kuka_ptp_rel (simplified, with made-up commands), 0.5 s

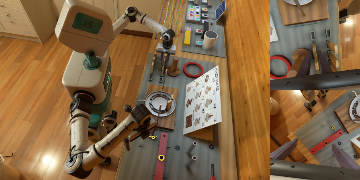R joints 136 69 -103 107 115 -113 93, 360 -360 319, 0 0 -100, 79 61 0, 128. L joints 119 51 -123 91 -72 81 -64, 495 323 155, 0 0 -100, -99 13 0, 27. Torso joints 398. Base. Camera 365 -685 1178, -5 58 -81, 100 9 0

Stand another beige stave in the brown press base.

L: PTP_REL {A1 -2.84, A2 -0.33, A3 -1.55, A4 0.33, A5 -1.47, A6 -4.05, A7 0.95}
L: GRIP(20.7)
